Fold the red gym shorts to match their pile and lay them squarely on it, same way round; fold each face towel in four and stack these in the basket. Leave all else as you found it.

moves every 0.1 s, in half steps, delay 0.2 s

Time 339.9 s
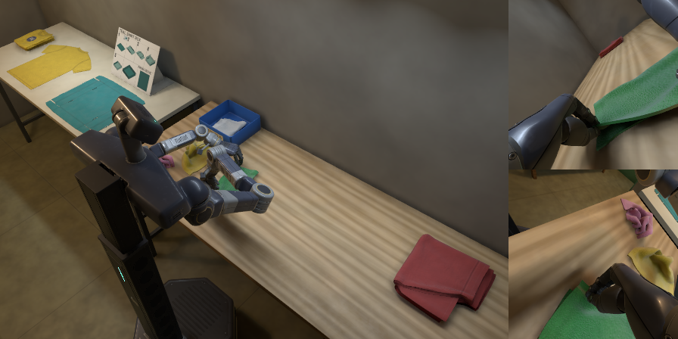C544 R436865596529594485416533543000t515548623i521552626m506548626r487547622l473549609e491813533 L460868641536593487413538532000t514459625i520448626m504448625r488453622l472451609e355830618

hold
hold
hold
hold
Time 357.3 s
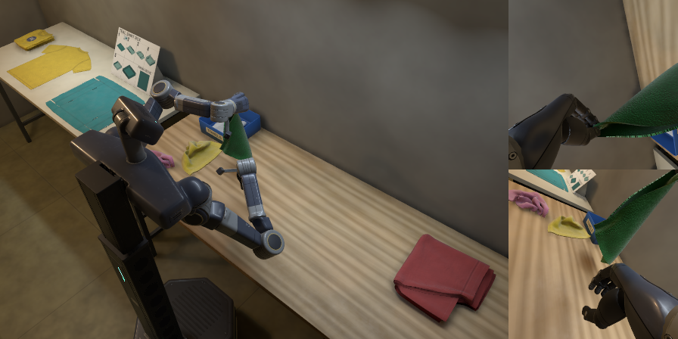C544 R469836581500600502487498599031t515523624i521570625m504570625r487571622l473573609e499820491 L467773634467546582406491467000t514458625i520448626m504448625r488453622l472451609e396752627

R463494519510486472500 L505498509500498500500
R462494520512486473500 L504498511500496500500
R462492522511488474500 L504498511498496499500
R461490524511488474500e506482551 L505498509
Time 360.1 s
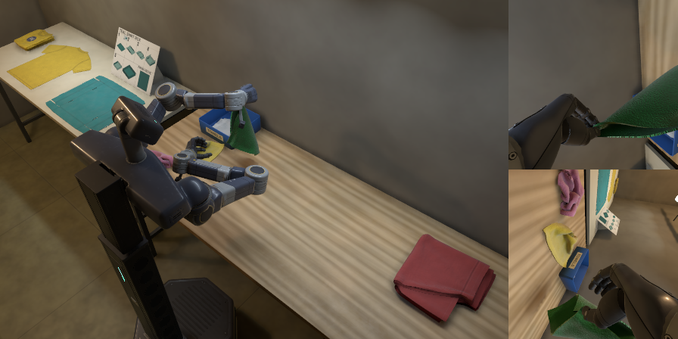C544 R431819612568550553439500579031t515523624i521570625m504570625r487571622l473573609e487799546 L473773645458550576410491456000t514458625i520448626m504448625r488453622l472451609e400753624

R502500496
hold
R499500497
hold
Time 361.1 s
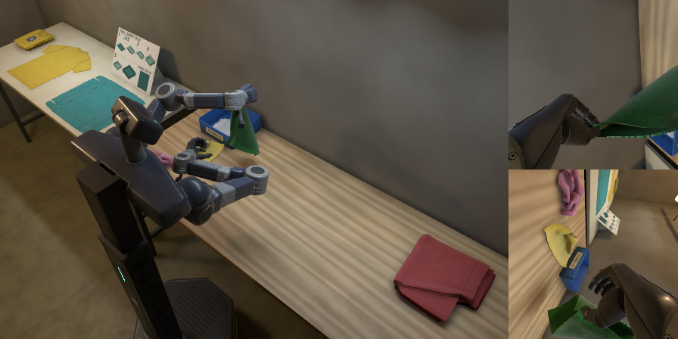C544 R432819614569549554438500579028t515525624i521568625m504567625r487568622l472570609e487799546 L473773645458550576410491456000t514458625i520448626m504448625r488453622l472451609e400753624

R525494528507498494500t499500500i500501500m501500500l500498500e513484490
R526496531508498493500t500506499i500498500m500499500
R528498535507498490500t500502500m500500501 L499500497
R532498536507498490500t500504499i500498500m500499500
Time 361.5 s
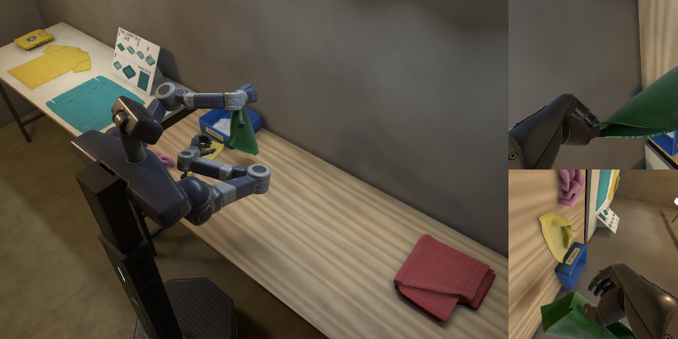C544 R437818620571543556438500579024t515528624i521567625m504565625r487566622l472567609e490797544 L473773645458550576410491456000t514458625i520448626m504448625r488453622l472451609e400753624

R532498536509498491500t501510498i499495499m500497499
R533500534508500493500t500501500i499500500m500499499
R532504532504500495500t500504499i500498499m500499499e514492489
R532506527t499493502i500502501m500502501
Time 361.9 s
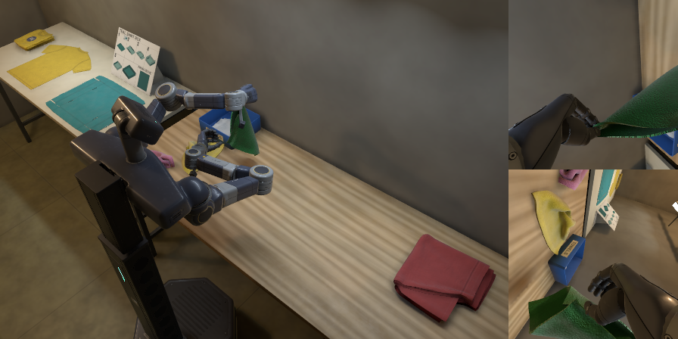C544 R445818628573535559438500578012t516535623i521563624m504563625r487566622l472567609e492796542 L474773645458550576410491456000t514458625i520448626m504448625r488453622l472451609e400753624

R530508522
R526510516i500501501
R521510512t500498500
R510506507
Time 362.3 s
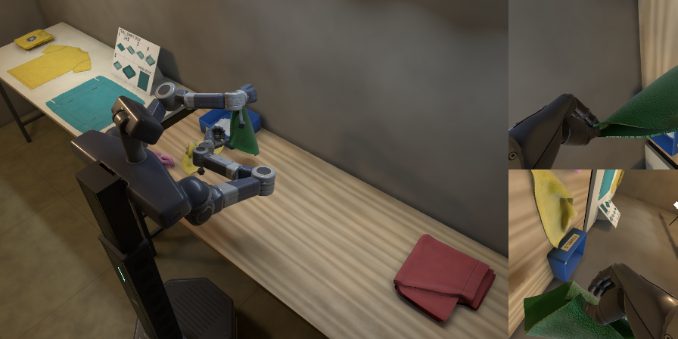C544 R452820634573534559437500578020t515529625i521565625m504565626r487566622l472567609e494795540 L474773645458550576410491456000t514458625i520448626m504448625r488453622l472451609e400753624

hold
hold
hold
hold
R499498497
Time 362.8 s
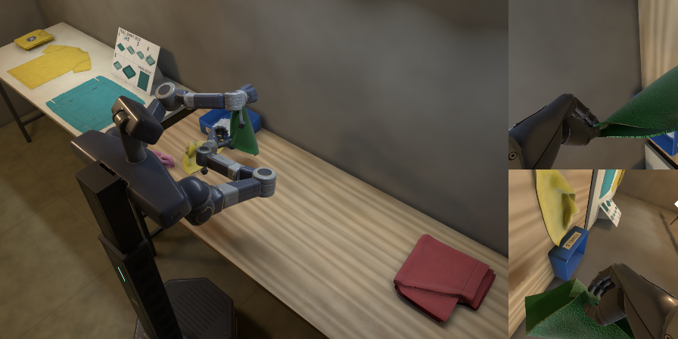C544 R453821635573534559437500578021t515529624i521564625m504565626r487566622l472567609e495796539 L474773645458550576410491456000t514458625i520448626m504448625r488453622l472451609e400753624

hold
R498496499
hold
hold
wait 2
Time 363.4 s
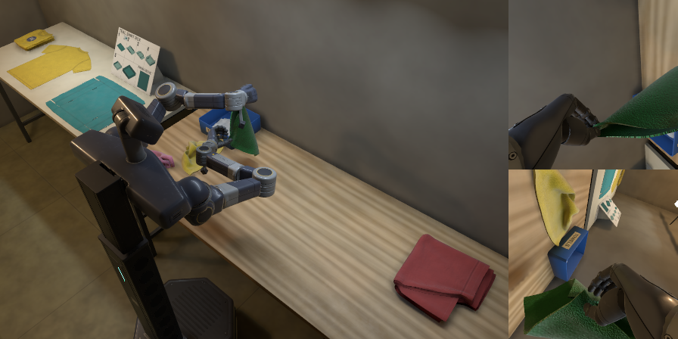C544 R453820635573534559437500578021t515529624i521564625m504565626r487566622l472567609e495796539 L474773645458550576410491456000t514458625i520448626m504448625r488453622l472451609e400753624

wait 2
Rt500504500i500495500m500494500r500494500l500495500
hold
Rt500504500i500495500m500494500r500494500l500495500
Rt500504500i500495500m500494500r500494500l500494500
Rt500504500i500495500m500494500r500494500l500494500
Rt500504500i500494500m500494499r500494500l500494500
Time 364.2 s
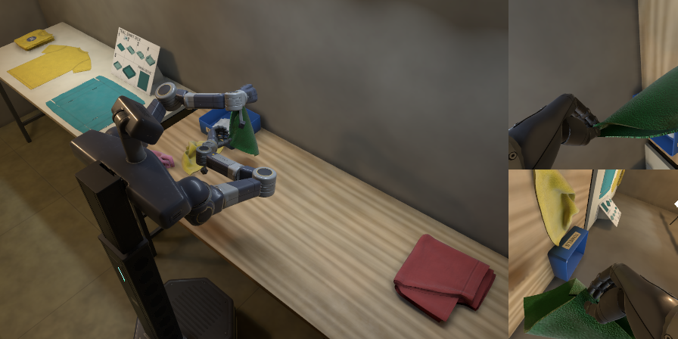C544 R453820635573534559437500578010t515533624i521559626m504558626r487558622l472561609e495796539 L474773645458550576410491456000t514458625i520448626m504448625r488453622l472451609e400753624

Rt500504500i500494500m500494499r500494500l501494500
Rt500504500i500494500m500494500r500494500l501494500
Rt500505500i500493499r500494500l500494500
Rt500507500i500493498m500495500
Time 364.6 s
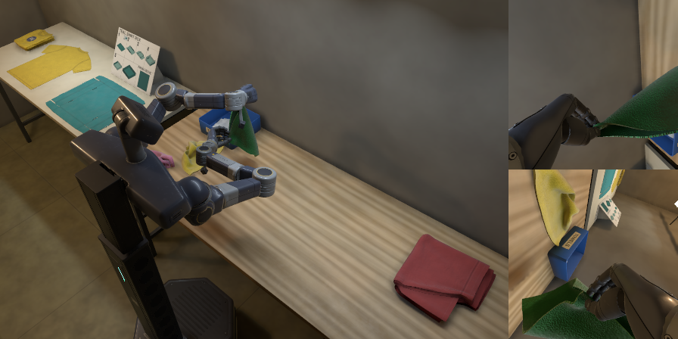C544 R453820635573534559437500578002t515535625i521553626m504551626r487551622l472553610e495796539 L474773645458550576410491456000t514458625i520448626m504448625r488453622l472451609e400753624

Rt501510497i500493498m501496498
Rt502523492i498486495m501492496
Rt504534485i497480491m501488494
Rt504536483i497478490m501488494
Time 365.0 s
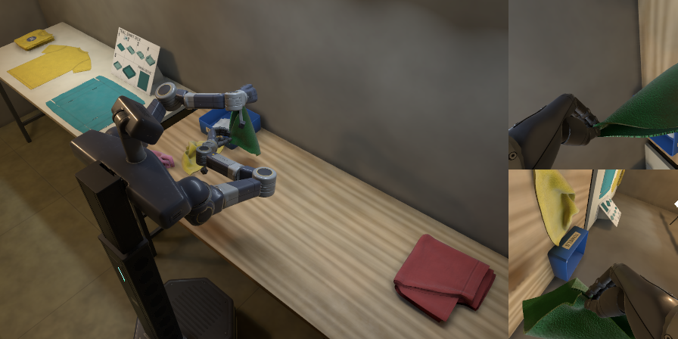C544 R453820635573534559437500578000t515536626i521552626m504550627r487547622l472549610e495796539 L474773645458550576410491456000t514458625i520448626m504448625r488453622l472451609e400753624

hold
Ri497479490
hold
hold
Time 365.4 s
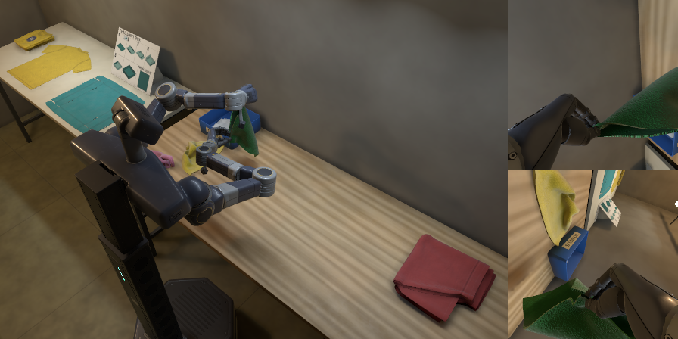C544 R453820635573534559437500578000t514537625i522550626m502550627r487547622l472549609e495796539 L474773645458550576410491456000t514458625i520448626m504448625r488453622l472451609e400753624

Rt505535483
hold
hold
hold
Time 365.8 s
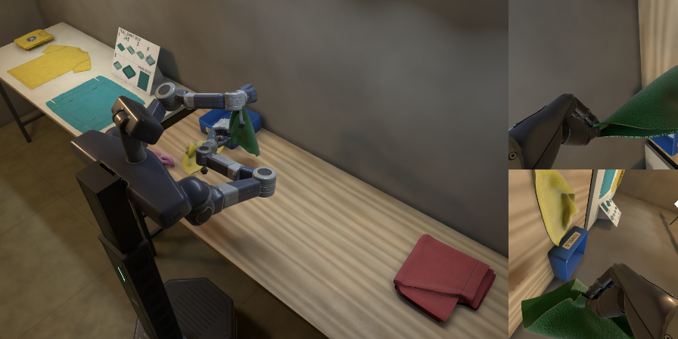C544 R453820635573534559437500578000t514537625i521551626m503550627r487547622l472549609e495796539 L474773645458550576410491456000t514458625i520448626m504448625r488453622l472451609e400753624

hold
hold
R495498491497498501500 L494500499495504498500
R490496483496496505500 L491502500489506495500
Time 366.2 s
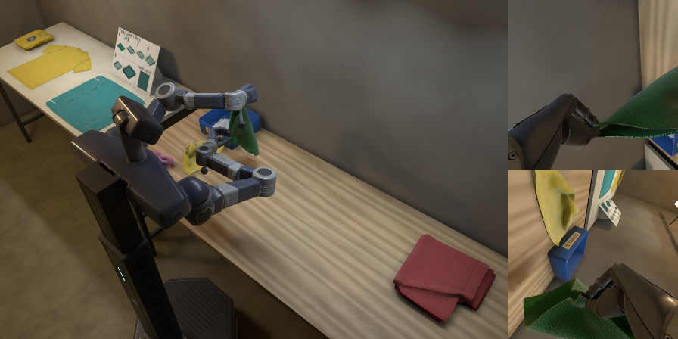C544 R453820635573534559437500578000t514537625i521551626m503550627r487547622l472549609e495796539 L474773645458550576410491456000t514458625i520448626m504448625r488453622l472451609e400753624

R487492479495496506500 L487502499485508493500
R486492476493496506500 L487504499484510493500
R485492474492496507500e510486491 L484506502480512491500
R484490471491496509500 L482508501477512492500
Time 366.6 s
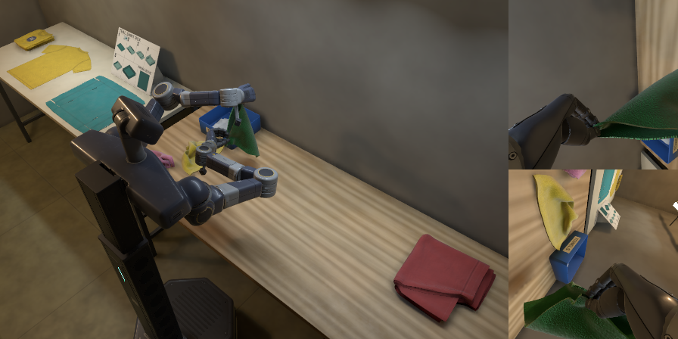C544 R451820631570540560435501576000t514537625i521551626m503550627r487547622l472549609e496795538 L472775645465560572407491463000t514458625i520448626m504448625r488453622l472451609e395755628

R483490470491494511500 L482508501475514491500
R482490468491494511500 L482508501474514490500
R482490468489494510500 L482508501474514490500
R482490468489494510500 L482508501474516489500
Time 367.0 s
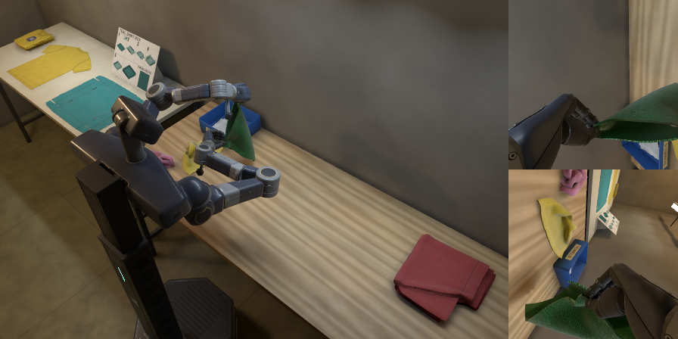C544 R447818625564549560431500573000t514537625i521551626m503550627r487547622l472549609e499792535 L469777646477574563404492475000t514458625i520448626m504448625r488453622l472451609e386760634

R483490470491494509500 L483508503476514489500
R484492471491494509500e509484491 L484508502477512492500
R486492472491494509500e509486491 L485508500477512492500e473528512
R487492475492496507500 L487506501480512491500e472524509
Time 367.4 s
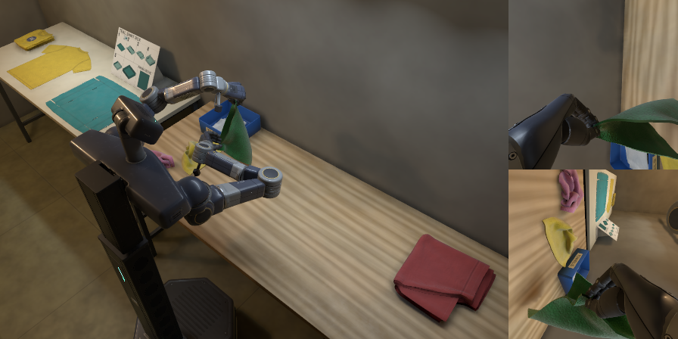C544 R443817618557558558428501569000t514537625i521551626m503550627r487547622l472549609e501790533 L466780646490586549401496487000t514458625i520448626m504448625r488453622l472451609e378767637

R487494479493496506500 L488504501485510493500
R489494484496496505500 L491504500488506497500
R495496491 L496502498492504499500
L499500497
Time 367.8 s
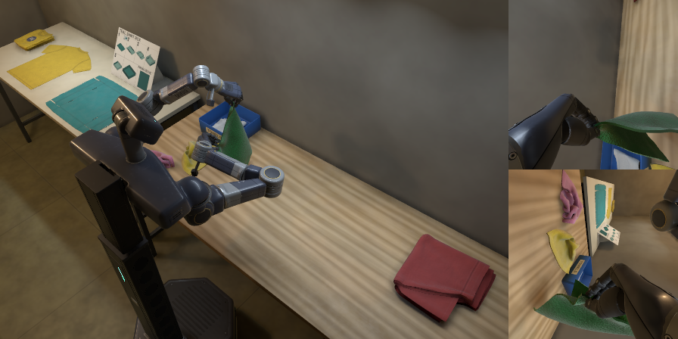C544 R440815614552564557426500567000t514537625i521551626m503550627r487547622l472549609e502788532 L463782646497592539400499494000t514459625i520448626m504448625r488453622l472451609e373771639

hold
hold
hold
hold
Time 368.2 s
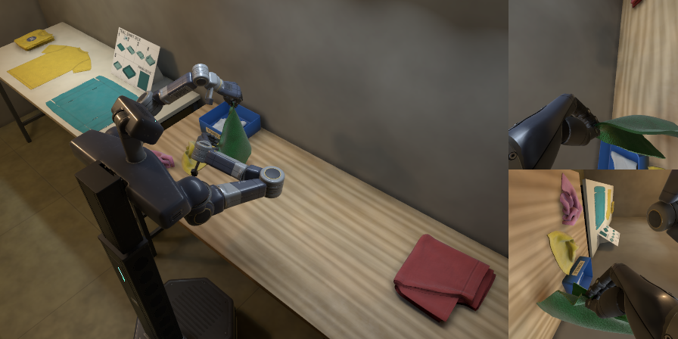C544 R440815614551564557426500567000t514537625i521551626m503550627r487547622l472549609e502788532 L463782646498593537400500495000t514459625i520448626m504448625r488453622l472451609e373772639

L500498496
hold
hold
hold
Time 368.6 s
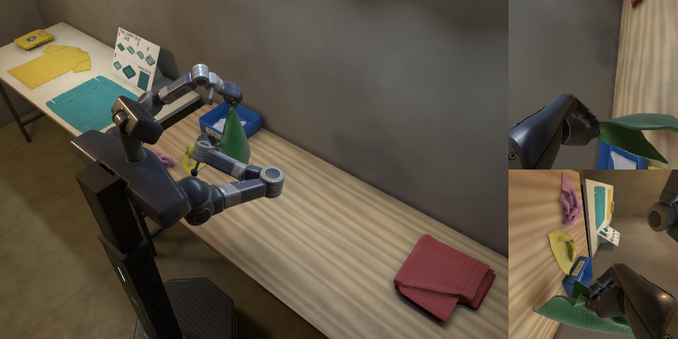C544 R440815614552564557426500567000t514537625i521551626m503550627r487547622l472549609e502788532 L464782646498593537400500495000t514459625i520448626m504448625r488453622l472451609e373772639

hold
hold
hold
hold
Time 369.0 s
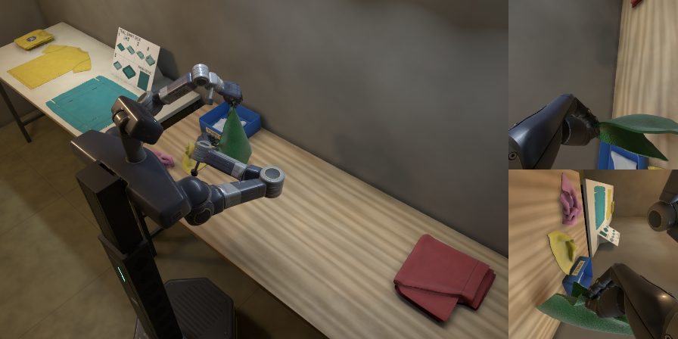C544 R440815614552564557426500567000t514537625i521551626m503550627r487547622l472549609e502788532 L464782646498593537400500495000t514459625i520448626m504448625r488453622l472451609e373772639

hold
hold
hold
hold
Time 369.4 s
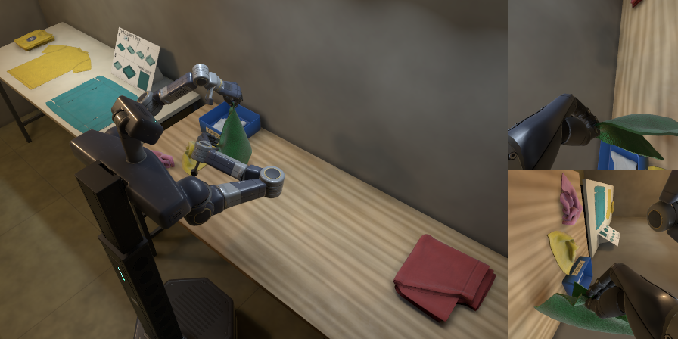C544 R440815614552564557426500567000t514537625i521551626m503550627r487547622l472549609e502788532 L464782646498593537400500495000t514459625i520448626m504448625r488453622l472451609e373772639

hold
hold
hold
hold
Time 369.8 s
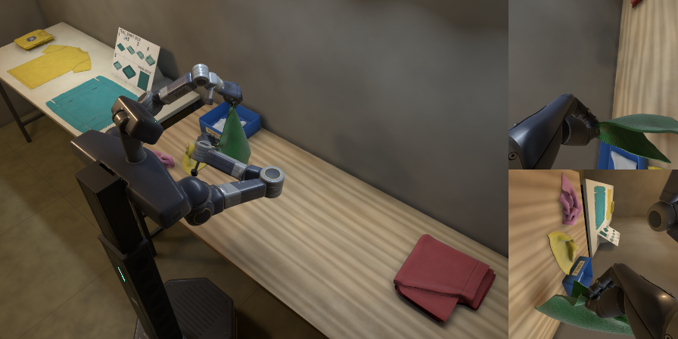C544 R440815614552564557426500567000t514537625i521551626m503550627r487547622l472549609e502788532 L464782646498593537400500495000t514459625i520448626m504448625r488453622l472451609e373772639

hold
hold
hold
hold
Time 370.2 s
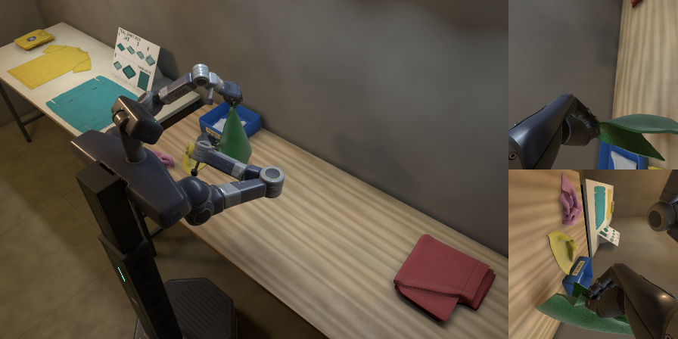C544 R440815614552564557426500567000t514537625i521551626m503550627r487547622l472549609e502788532 L464782646498593537400500495000t514459625i520448626m504448625r488453622l472451609e373772639

hold
hold
hold
hold
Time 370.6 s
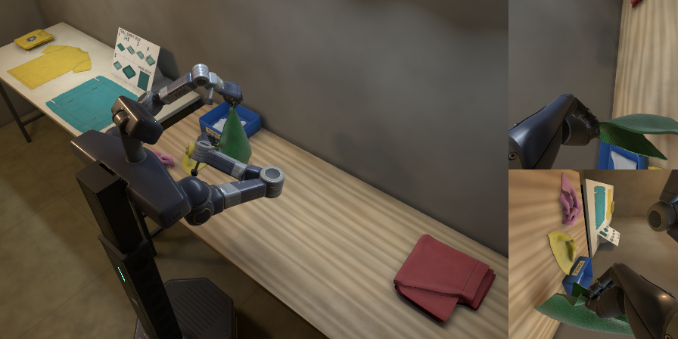C544 R440815614552564557426500567000t514537625i521551626m503550627r487547622l472549609e502788532 L464782646498593537400500495000t514459625i520448626m504448625r488453622l472451609e373772639

hold
hold
hold
hold
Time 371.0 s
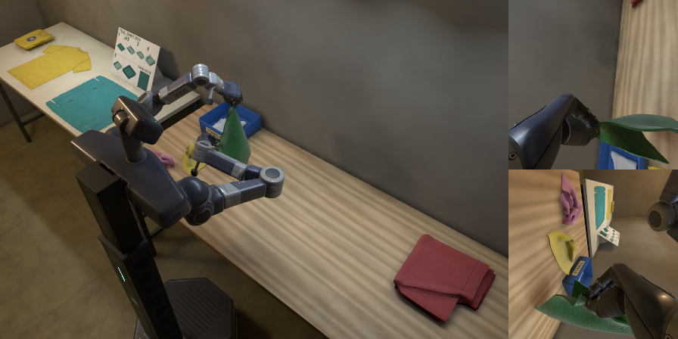C544 R440815614552564557426500567000t514537625i521551626m503550627r487547622l472549609e502788532 L464782646498593537400500495000t514459625i520448626m504448625r488453622l472451609e373772639

hold
hold
hold
hold
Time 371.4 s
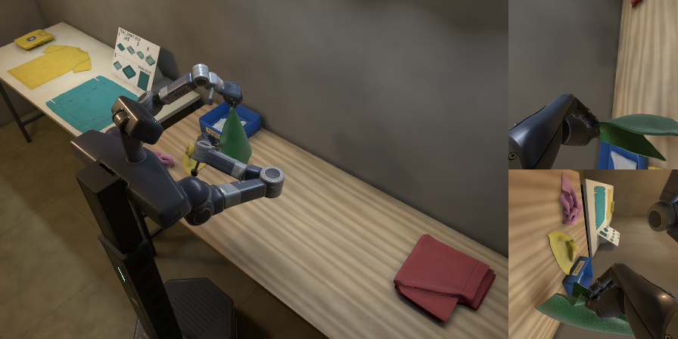C544 R440815614552564557426500567000t514537625i521551626m503550627r487547622l472549609e502788532 L464782646498593537400500495000t514459625i520448626m504448625r488453622l472451609e373772639

hold
hold
hold
hold
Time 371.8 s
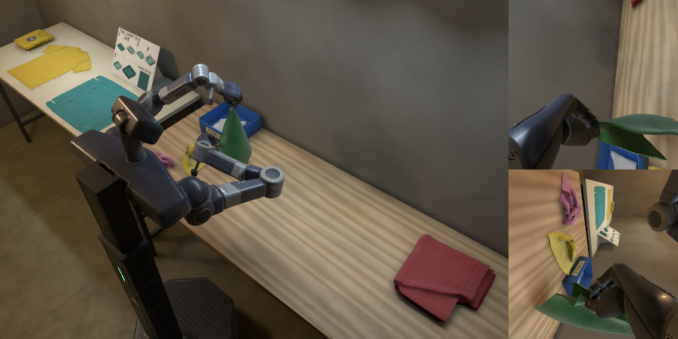C544 R440815614552564557426500567000t514537625i521551626m503550627r487547622l472549609e502788532 L464782646498593537400500495000t514459625i520448626m504448625r488453622l472451609e373772639

hold
hold
hold
hold
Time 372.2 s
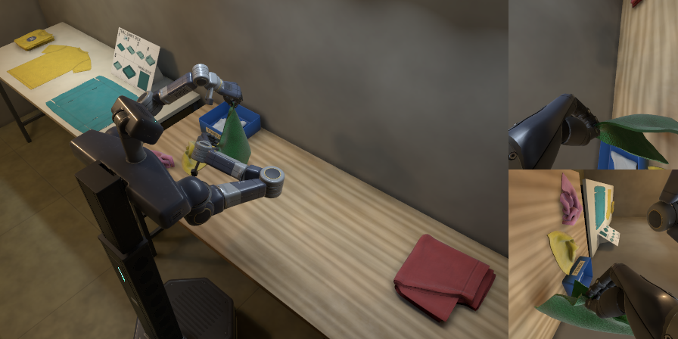C544 R440815614552564557426500567000t514537625i521551626m503550627r487547622l472549609e502788532 L464782646498593537400500495000t514459625i520448626m504448625r488453622l472451609e373772639

hold
hold
hold
hold
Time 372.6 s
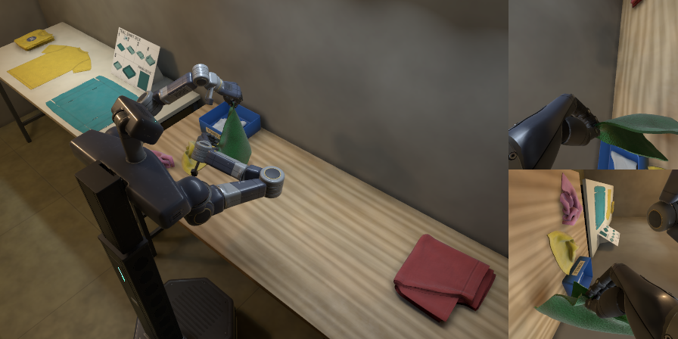C544 R440815614552564557426500567000t514537625i521551626m503550627r487547622l472549609e502788532 L464782646498593537400500495000t514459625i520448626m504448625r488453622l472451609e373772639

hold
hold
hold
R499494493494498504500 L497502497498502499500
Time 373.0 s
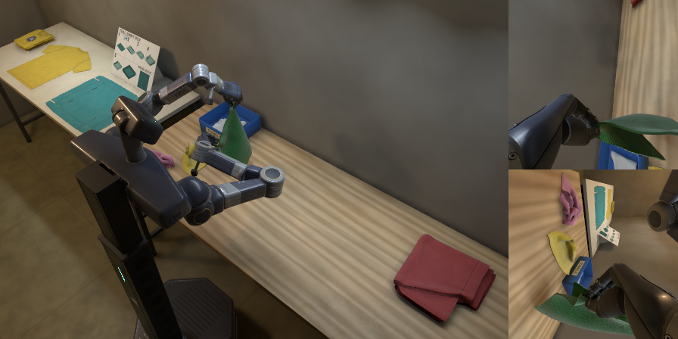C544 R440815614552564557426500567000t514537625i521551626m503550627r487547622l472549609e502788532 L464782646498593537400500495000t514459625i520448626m504448625r488453622l472451609e373772639

R496490489490496507500 L493506497496506500500
R493486486487496510500 L488508497493508501500
R492484483484496511500 L487510499493508501500
R492484483484494512500 L485512500491508500500
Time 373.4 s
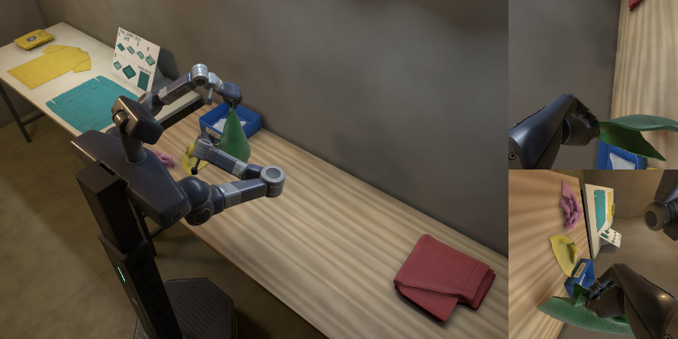C544 R439814612547570554424501565000t514537625i521551626m503550627r487547622l472549609e503786531 L462783646499594534400499499000t514459625i520448626m504448625r488453622l472451609e372774639

R492482483481494513500 L486514498488510501500
R491480481478492514500 L484516497488512501500
R490480478478492514500 L483518499488512501500
R490480478477492516500e501484498 L481516498488512501500
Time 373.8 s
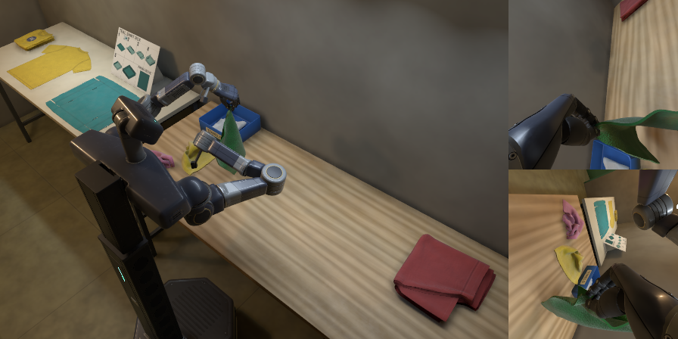C544 R437811608537581545421503561000t514537625i521551626m503550627r487547622l472549609e504782530 L459787645500596527400499507000t513459625i520448626m504448625r488453622l472451609e369778640

R490478478476492515500 L482518496488514503500
R490478478476492515500 L482518496488514503500
R488478477475490517500 L483518499486512502500
R490480478477490518500 L483518499487512501500
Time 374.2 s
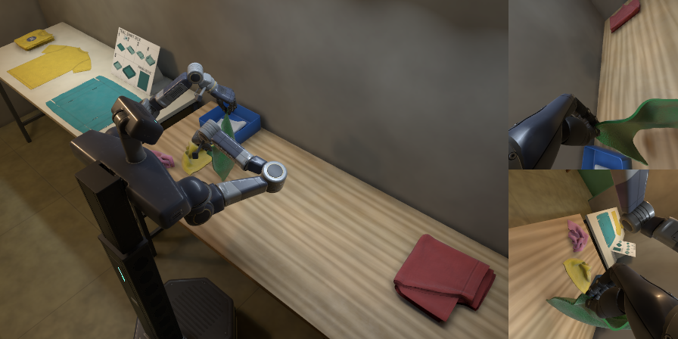C544 R435806603524592531417504555000t514537625i522552626m503550627r487547622l472549609e504780530 L455791645501598518401498517000t513459625i520448626m504448625r488453622l472451609e367783640

R490480478477492516500 L482518496488514501500
R492482479478492514500 L484516497490512502500
R491484481479492513500 L486514498490510502500
R492484483482494512500 L486514498490510502500
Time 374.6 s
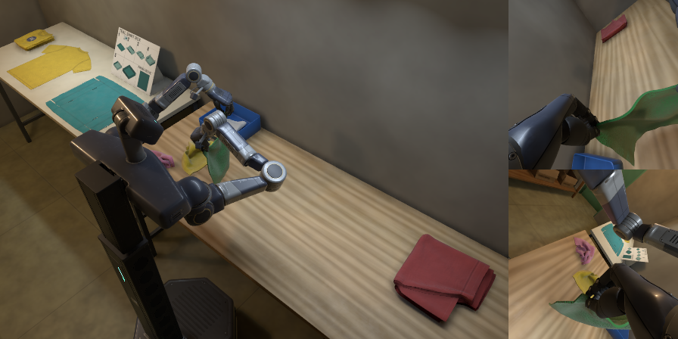C544 R432802598511598515413502549000t514538625i522552626m503550627r487547622l472549609e503781532 L452795645501600508404499526000t513459625i520448626m504447625r488453622l472451609e365788639

R493486486484496511500e498498505 L488512497491508500500
R495488487487496510500e498496505 L490510498493508501500e494502499
R494490489489496506500 L493508497495506502500e500498500
R497494492494498504500 L495502496
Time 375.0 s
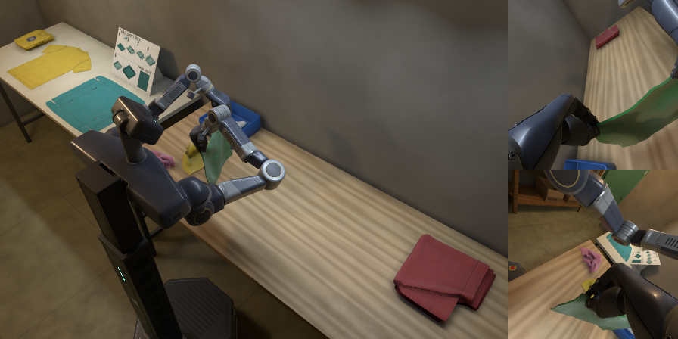C544 R430800595502600503411500545000t514538625i522552626m503550627r487547622l472549609e502780533 L449799645501600501406500533000t513459625i520448626m504447625r488453622l472451609e364790639

hold
hold
R499500497
hold
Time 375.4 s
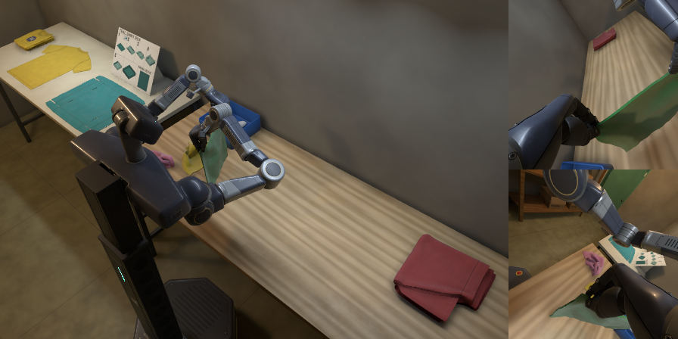C544 R430799594500600500410500544000t514538625i522552626m503550627r487547622l472549609e501780534 L449799644500600500406500534000t513459625i520448626m504447625r488453622l472451609e363790639

hold
R499500497
R499502497
hold
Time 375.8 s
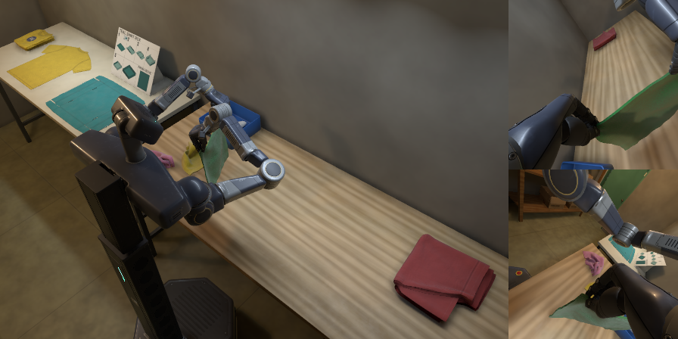C544 R430799594500600500410500544000t514538625i522552626m503550627r487547622l472549609e501780534 L449799644500600500406500534000t513459625i520448626m504447625r488453622l472451609e364790639

hold
hold
hold
hold
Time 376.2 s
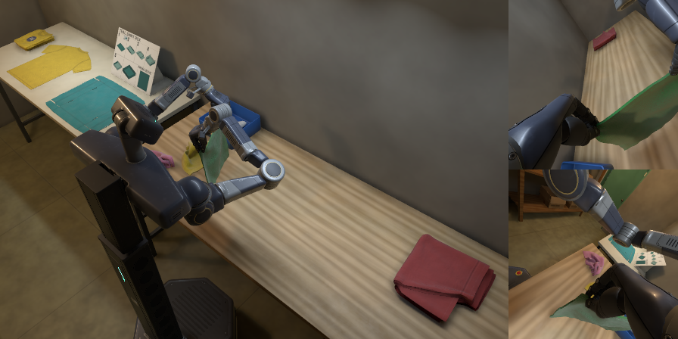C544 R430799594500600500410500544000t514538625i522552626m503550627r487547622l472549609e501781534 L449799644500600500406500534000t513459625i520448626m504447625r488453622l472451609e364790639

hold
hold
hold
hold
